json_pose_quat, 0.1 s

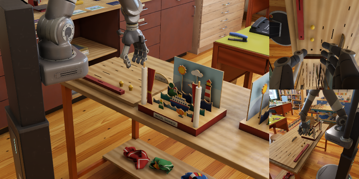R 498 143 186, 4 1 -100, 96 28 5, 46, tips 0 -36 176, 30 34 178, 0 34 178, -30 34 178. Base. Camera -412 -1423 917, 45 77 -44, 86 -50 0
{"arm": {"position": [0.498, 0.143, 0.186], "rotation": [0.015, 0.601, 0.799, 0.017], "gripper": 0.046, "thumb": [0.000, -0.036, 0.176], "index": [0.030, 0.034, 0.178], "middle": [0.000, 0.034, 0.178], "ring": [-0.030, 0.034, 0.178]}, "base": [0.000, 0.000, 0.000]}

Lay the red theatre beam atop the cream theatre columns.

{"arm": {"position": [0.468, 0.181, 0.163], "rotation": [0.009, 0.601, 0.799, 0.015]}}
